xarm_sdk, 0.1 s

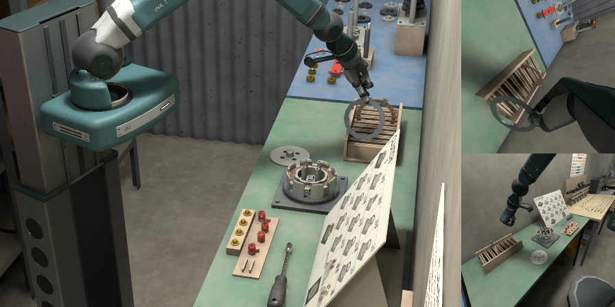R 481 535 188, 53 -13 -84, -12 97 -23, 0, tips 15 40 123, 17 51 125, 6 44 63. Base. Camera 1182 -1097 1041, -50 71 -50, 83 56 -2
arm.set_servo_cartesian([480.7, 534.8, 188.1, -164.7, 29.8, -165.2])
arm.set_gripper_position(0)
arm.move_thumb(15.5, 39.9, 123.2)
arm.move_index(16.6, 51.4, 125.4)
arm.move_middle(6.5, 44.4, 63.2)
base.move(0.0, 0.0, 0.0)

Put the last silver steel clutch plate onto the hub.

arm.set_servo_cartesian([446.6, 523.5, 216.5, -164.4, 29.8, -163.0])
arm.set_gripper_position(5)
arm.move_thumb(17.1, 51.7, 118.8)
arm.move_index(18.4, 38.6, 120.6)
arm.move_middle(6.5, 44.6, 63.2)
